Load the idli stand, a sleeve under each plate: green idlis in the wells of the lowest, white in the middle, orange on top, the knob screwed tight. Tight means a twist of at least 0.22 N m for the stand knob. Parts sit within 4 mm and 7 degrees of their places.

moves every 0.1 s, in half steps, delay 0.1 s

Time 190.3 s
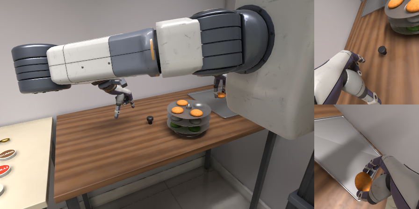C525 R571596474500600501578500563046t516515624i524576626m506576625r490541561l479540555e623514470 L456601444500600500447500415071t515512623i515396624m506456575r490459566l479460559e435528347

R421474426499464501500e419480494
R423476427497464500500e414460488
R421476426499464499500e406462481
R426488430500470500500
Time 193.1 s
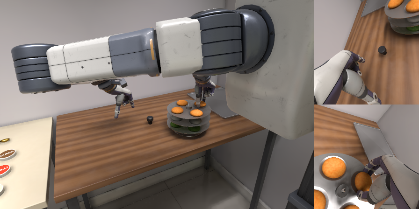C525 R542595448500600500542500591046t516515624i524576626m506576625r490541561l479540555e592512465 L456601444500600500447500415071t515512623i515396624m506456575r490459566l479460559e435528347

hold
R500500500
Rt499503500i500498500
Rt500501500i500499500m500499500
R500498500t500499500i500501500m500501500
Rt500497500i500504500m500504500
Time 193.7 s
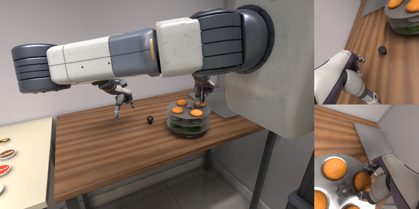C525 R541595448500600500542500591047t515514624i524576626m506576625r490541561l479540555e592511465 L456601444500600500447500415071t515512623i515396624m506456575r490459566l479460559e435528347

Rt500495500i500506500m500506500
Rt500491500i500511500m500511500r500500502l500500502
Rt500494500m500508500l500499503
Rt500497500i500505500
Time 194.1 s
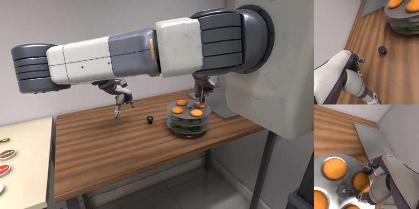C525 R541595448500600500542500591062t515507625i524584626m506584625r490541562l478540556e592511465 L456601444500600500447500415071t515512623i515396624m506456575r490459566l479460559e435528347

R501494501r500500502l501499503 L506498503500498500500t500491501i500507501
R506474508500502500500r500500502 L524490512500490500500t500487501i500512501
R516456524500506500500r500500502 L547482523500480500500t500486501i500512500
R536460552500512500500 L565488533500470500500i500506499
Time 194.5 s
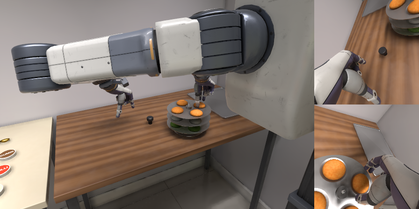C525 R542591449500600500543500590066t515506624i524587626m506587625r490541565l479539559e595508466 L459599445500600500452500413058t515504624i515406627m506456575r490459566l479460559e435527349

R553472577500516500500 L578500540500464500500i500508499
R561484590500518500500 L580512541500462500500t499497498i500512500
R559490591500520500500 L575522537500462500500t499491499
R559492591500522500500 L558534529500466500500t500489500i500505500
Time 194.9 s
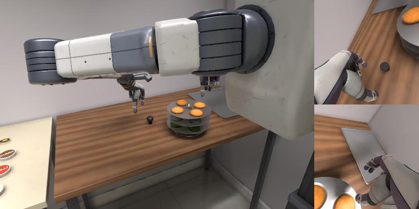C525 R554585465500600500554500584066t515506624i524587626m506587625r490541565l479539559e613504469 L476600453500600500476500403043t515495624i515418625m506456575r490459566l479460559e437529360

R559494588500522500500r500499501 L538540521500474500500t500496500i500504500
R559498588501522499500 L519528510t501488499i501515498m500500497r500500498l500500498
R561502590501522499500 Lt500497500i500501500m500500499r500501500l500501500
R562506591500522500500 Lt500499500i500499500
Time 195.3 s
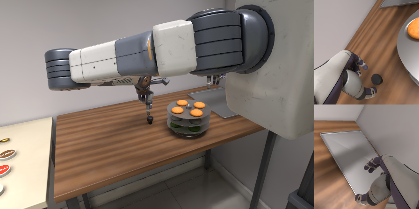C525 R567585485500600500567500574066t515506624i524587626m506587625r490540566l479539559e627504469 L483606457500600500491500400026t515484624i516429625m506456573r490459565l479460559e440534365

R561508590500522500500 Lt500502501i500492501m500500502
R561510590501520499500 Lt500501500i500497500m500500501r500500501
R556510586501518499500e525504497 L500500500
R550510574500514500500e516504498
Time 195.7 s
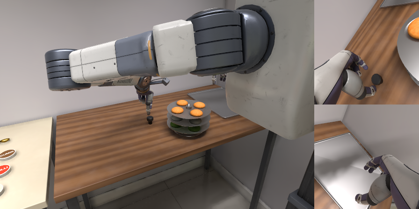C525 R581586504500600500578500563066t515506624i524587626m506587625r490540566l479539559e635506468 L483606457500600500490500400030t515484624i515423625m506456574r490460566l479461559e440534364

R539508558501510501500
R520504531503506500500
hold
R499500499
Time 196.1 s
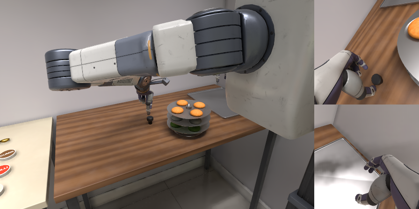C525 R588588514500600500582500557066t515506624i524587626m506587625r490540566l479539559e636506468 L483606457500600500490500400030t515484624i515423625m506456574r490460566l479461559e440534364

hold
hold
L500504500
L500526500
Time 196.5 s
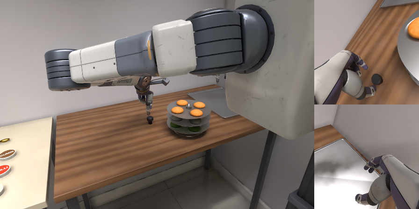C525 R588588514500600500582500557066t515506624i524587626m506587625r490540566l479539559e636507468 L483606457500600500490500400030t515484624i515423625m506456574r490460566l479461559e440534364

L503548500501498499500
L501552501
L500544500
L500524500
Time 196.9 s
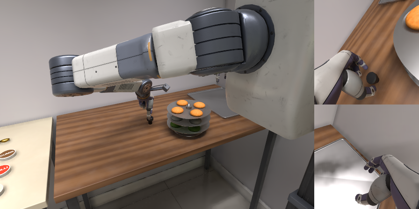C525 R587588514500600500582500557066t515506624i524587626m506587625r490540566l479539559e636507468 L483616457501600500491500400030t515484624i515423625m506456574r490460566l479461559e441540365

L500508500
hold
hold
Lt500494500i500505500
Lt500488500i500511500
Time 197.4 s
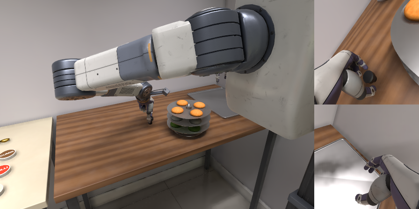C525 R588588514500600500582500557066t515506624i524587626m506587625r490540566l479539559e636507468 L483618457500600500491500400030t515484624i515423625m506456574r490460566l479461559e442540365

Lt500488500i500511500
Lt500489500i500511500
Lt500498499i500504499
Lt501489497i502512497m500500497r500500498l500499498
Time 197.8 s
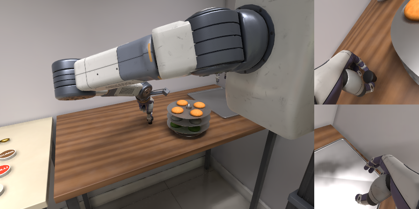C525 R588588514500600500582500557066t515506624i524587626m506587625r490540566l479539559e636507468 L483618457501600500491500400016t515475625i515431626m506456574r490460566l479461559e442540365

Lt502481494i503520493r500500497l501500497
Lt502478493i503520493m500500497l501499497
Lt502477493i503522493m500500497r500500497l501499497
Lm500500497r500500497
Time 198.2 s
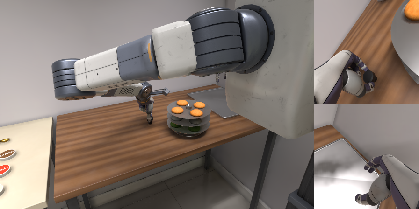C525 R587588514500600500582500557066t515506624i524587626m506587625r490540566l479539559e636507468 L483618457500600500491500400015t515474624i516433625m506456571r490460563l479460556e442540365

Lm500500497l500500498
Lm500500497r500500497l500500498
hold
L501494499m500500497r500499497l500499498
L504470499501498501500
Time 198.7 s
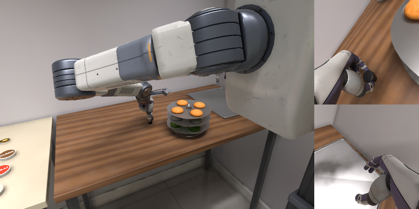C525 R587588514500600500582500557066t515506624i524587626m506587625r490540566l479539559e636507468 L483618457500600500491500400015t515474624i516432625m506456567r490460559l479460553e441540365

L507442498501492501500m500500497l500499498e491472497
L517418494499486501500m500499498r499499498
L528406491497482500500
L544404487500478500500
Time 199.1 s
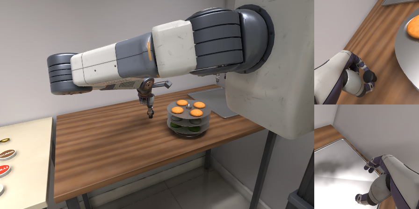C525 R587588514500600500582500557066t515506624i524587626m506587625r490540566l479539559e636507468 L486604456500600500499500400015t515474624i516432625m506456563r490459557l478459551e440534365

L555412484500474500500t503478493r500498499l500499500
L570422479500474500500e510476541
L583436475499474501500e519482558
L592450472497474500500e529490570
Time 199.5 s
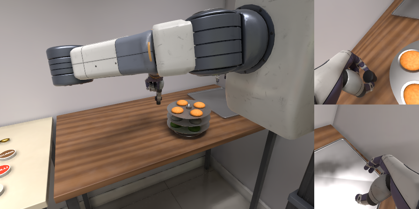C525 R587588514500600500582500557066t515506624i524587626m506587625r490540566l479539559e636507468 L499586452500600501517501402015t515474624i516432625m506455563r490457556l478458551e442530372

L597460472497474500500
L600470469499476501500
L599482470500478500500
L575508478500484500500
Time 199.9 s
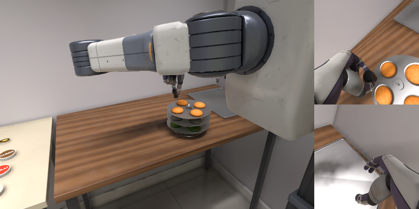C525 R587588514500600500582500557066t515506624i524587626m506587625r490540566l479539559e636507468 L519578445499600500536501407015t515474624i516432625m506455563r490457556l478458551e453531390

L548526485497490500500
L521524493
hold
L500502500500500500500
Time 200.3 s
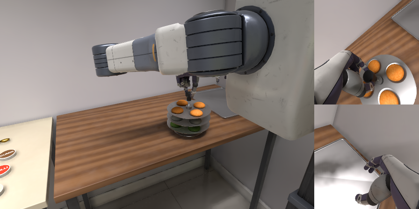C525 R588588514500600500582500557066t515506624i524587626m506587625r490540566l479539559e636507468 L528581442499600499542500409015t515474624i516432625m506455563r490457556l478458551e459534395

L500500500
hold
L500504500
L500510500
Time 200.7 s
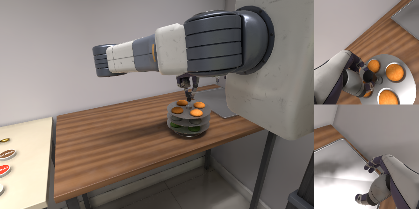C525 R588588514500600500582500557066t515506624i524587626m506587625r490540566l479539559e636507468 L528582442499600499542500409015t515474624i516432625m506455563r490457556l478458551e459534395

L500512500
L500512500
L500512500
L500512500
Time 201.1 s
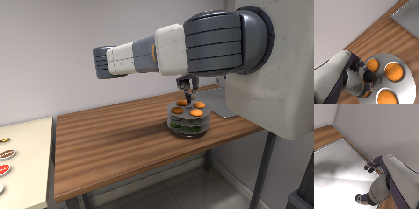C525 R588588514500600500582500557066t515506624i524587626m506587625r490540566l479539559e636507468 L528584442499600499542500409015t515474624i516432625m506455563r490457556l478458551e459536395

L500510500
L500508500
hold
hold
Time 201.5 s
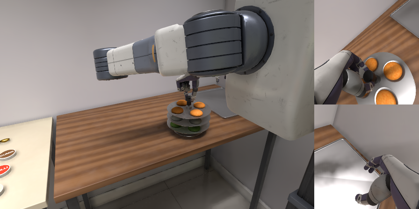C525 R587588514500600500582500557066t515506624i524587626m506587625r490540566l479539559e636507468 L528586442499600499542500409015t515474624i516432625m506455563r490457556l478458551e459537395

hold
L500504500500524500500t504472491i504528489
L500508500500562500500t504471490i504530488
L499510499500586500500t504470489i503531487m500500499
L500512497500592497500t506470489
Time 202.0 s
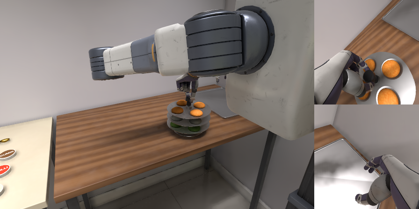C525 R588588514500600500582500557066t515506624i524587626m506587625r490540566l479539559e636507468 L528587442499600499514500401015t514474624i519433625m506455563r490457556l478458551e452534387

L501510499499594499500
L500512497499594499500
L500512497499594499500
L500512497499594499500
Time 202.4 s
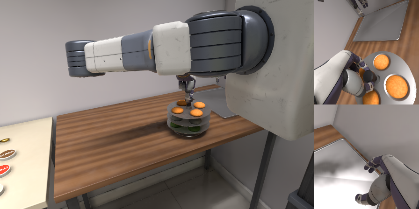C525 R588588514500600500582500557066t515506624i524587626m506587625r490540566l479539559e636507468 L528587442499600501447500415015t515474624i518433625m506455562r490457556l478458551e445526378

L500512497499592499500
L499512499497594500500
L499512499497594500500
L500512497499594499500
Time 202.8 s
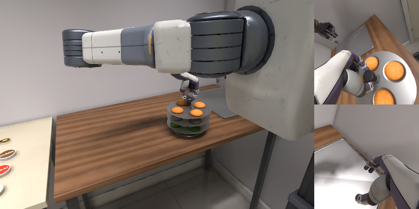C525 R588588513500600500582500557066t515506624i524587626m506587625r490540566l479539559e636507468 L528587442499600501405499468015t516474624i518433625m506455562r490457556l478458551e447525382

L499514496499596499500
L499514496497596500500
L499512496497596503500t505470489i502530488
L497512497497596503500
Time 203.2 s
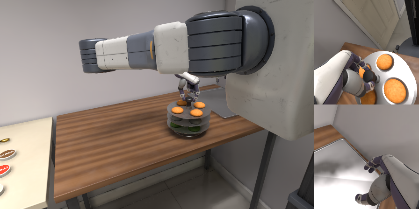C525 R588588513500600500582500557066t515506624i524587626m506587625r490540566l479539559e636507468 L528587442501600502407500536015t516474624i518433625m506455562r490457556l478458551e456531394

L497512497499594501500
L497512497499594501500t507470489
L497512497497596503500
R499500501 L496512499497594503500
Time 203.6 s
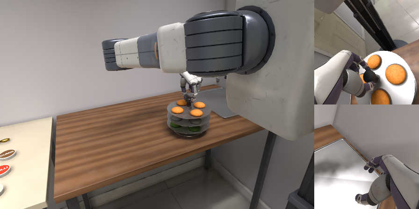C525 R588588514500600500582500557066t515506624i524587626m506587625r490540566l479539559e636507468 L529587442502600501452500588015t515474624i520433625m506455562r490457556l478458551e470531406

L494512497500594503500
L494510497500594503500
L494510500500596503500t508469489
L494510500499594501500
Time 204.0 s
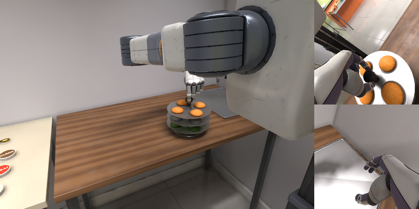C525 R588588514500600500582500557066t515506624i524587626m506587625r490540566l479539559e636507468 L529587442502600501519499598015t516474624i520433625m506455562r490457556l478458551e480529412

L494510500499570501500
L494510503500532503500
L494510503500508503500
hold
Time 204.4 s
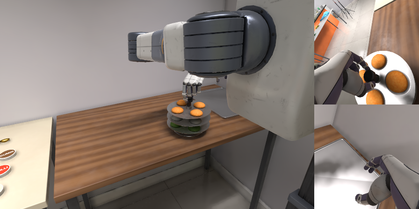C525 R588587513500600501582500557066t515506624i524587626m506587625r490540566l479539559e636507468 L529587441501600500556499583015t518474624i520433625m506455562r490457556l478458551e482528413

L497502503500500500500t506470489
Lt503485496i498516495
L494500503499498501500t500501500i500501500e503490503
L494500503499472501500t500502500i501498500e496464501
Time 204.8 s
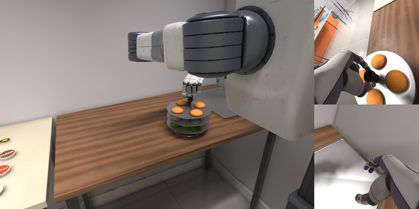C525 R588588514500600500582500557066t515506624i524587626m506587625r490540566l479539559e636507468 L529587441501600500557499582016t518475624i519433625m506455562r490457556l478458551e482527414

L496500501500430503500t501504500i502496500e487456496
L496500501501400501500t500512499i500487500m500501503r500502502l500501502e469480486
L497500500500394500500t499514499i497485500m500501506r500501504l500501503
L499500499499392499500t498509500i496491500r500503505l501502505e442518463
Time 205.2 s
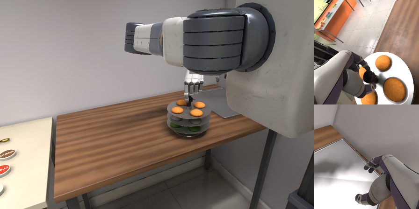C525 R588588514500600500582500557066t515506624i524587626m506587625r490540566l479539559e636508468 L528588442500600501507499600028t517483624i520424626m506456564r490458557l478458552e476523411

L500498500499392499500t498502501i496498500m500500506r500501506l500501503
L501502499500392500500m500500506r500500504
L500502497500392500500m500500505r500500504l501502503
L499500499501392499500r500500502l501501503e427502432
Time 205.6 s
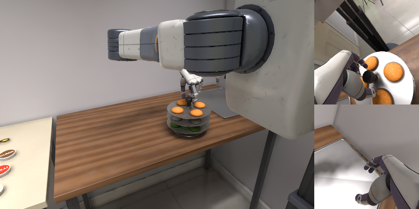C525 R588588514500600500582500557066t515506624i524587626m506587625r490540566l479539559e636507468 L528587442500600501433499575035t515488625i516419626m506457572r490459563l478460556e462526400

L499500499501392499500m500500502r500500502l501501503
L500498500501394499500
L501498499500396497500r500500501e450476434
L501500499500410497500e467450457
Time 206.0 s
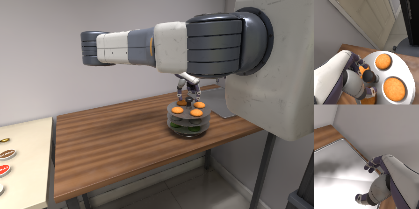C525 R587588514500600500582500557066t515506624i524587626m506587625r490540566l479539559e636507468 L528587442499600501400499504035t515488625i516419626m506457574r490459565l479461559e449523386

L501500499500428500500e484426479
L500500500500440500500e501414496
L500500500500444500500
L500502497500446500500e507456498
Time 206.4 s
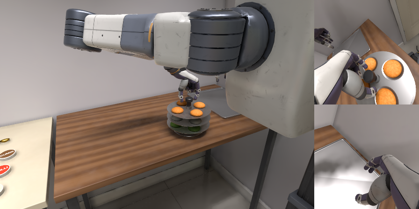C525 R587588514500600500582500557066t515506624i524587626m506587625r490540566l479539559e636507468 L528587442499600500412499453035t515488625i516419626m506457574r490460566l479461559e448506384

L501498499500448500500
L501500499500446500500
L500498503500446500500
L500500503500436500500
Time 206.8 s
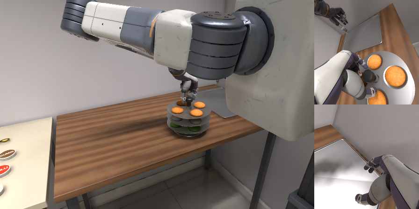C525 R588588514500600500582500557066t515506624i524587626m506587625r490540566l479539559e636507468 L528587441499600500436499423035t515488625i516419626m506457574r490460566l479461559e447507383

L500500503500418500500
L501500501503404500500
L501500501501396501500e543544562
L501500501500394500500e559530574
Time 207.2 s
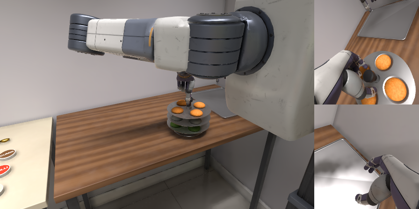C525 R587588514500600500582500557066t515506624i524587626m506587625r490540566l479539559e636507468 L528587441500600500494500400035t515488625i516419626m506457574r490460566l479461559e452519390

L501500501500394500500
L500502500500414503500
L501502499500454503500
L500500500499486501500
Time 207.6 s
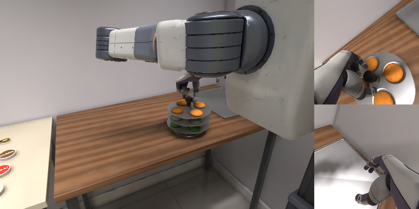C525 R588588514500600500582500557066t515506624i524587626m506587625r490540566l479539559e636507468 L528587442500600500558501418035t515488625i516419626m506457574r490460566l479461559e463525401

L499502499
hold
hold
hold
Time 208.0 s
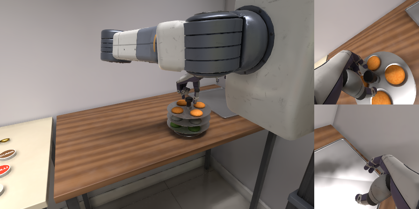C525 R587588514500600500582500557066t515506624i524587626m506587625r490540566l479539559e636507468 L528587442500600500560500420035t515488625i516419626m506457574r490460566l479461559e463525402

hold
hold
L500500500t500496500i500504500
Lt500489500i500512500
L501498501t500489500
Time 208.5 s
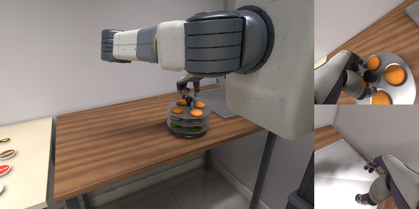C525 R587588514500600500582500557066t515506624i524587626m506587625r490540566l479539559e636507468 L528587442499600500560500420032t515486625i516421626m506457574r490460566l479461559e464525402

Lt500489500i500513500
L500500500501504499500t500489500i500506500
L500500500500534497500t500497499i500505499
L499504499499570499500t501486496i502516495m500500498r500500498l500499499
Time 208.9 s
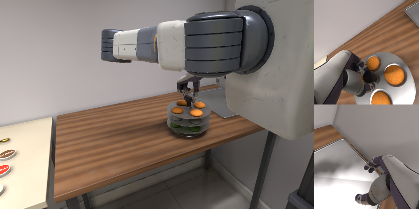C525 R588588514500600500582500557066t515506624i524587626m506587625r490540566l479539559e636507468 L528587442500600500556500417017t515475625i515431626m506457574r490460566l479461559e461524400

L499508499500588500500t502476491i504527490m500500497r500500497l501500497
L499508499500594500500t502470489i505531487m500500497
L500508497500594500500t502469489i505531488m500500497r500500497l501500497
L500510497500594500500i505531487m500500497r500500497
